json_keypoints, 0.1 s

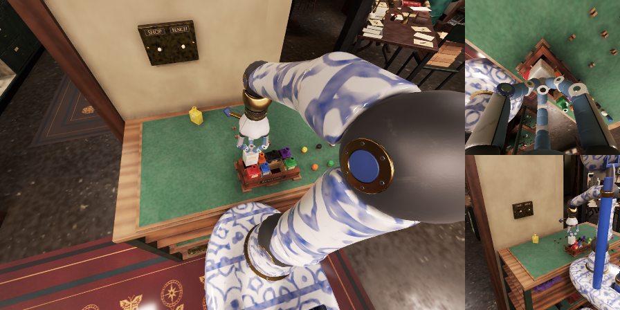R 353 -26 174, 0 -1 -100, 25 -97 1, 12, tips 0 -14 146, 13 7 147, -12 7 146. Base. Head -15 55. Camera 10 132 661, 55 -15 -82, -26 -97 0
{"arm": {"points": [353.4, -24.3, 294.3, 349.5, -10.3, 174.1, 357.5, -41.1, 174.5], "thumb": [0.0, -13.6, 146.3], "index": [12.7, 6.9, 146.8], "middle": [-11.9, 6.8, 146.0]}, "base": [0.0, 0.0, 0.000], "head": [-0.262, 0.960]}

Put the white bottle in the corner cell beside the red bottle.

{"arm": {"points": [353.9, -26.3, 291.4, 352.9, -17.1, 171.3, 357.6, -36.9, 171.5], "thumb": [0.0, -2.4, 141.0], "index": [-2.6, -2.7, 137.8], "middle": [1.0, -0.3, 138.8]}, "base": [0.0, -0.1, 0.000]}
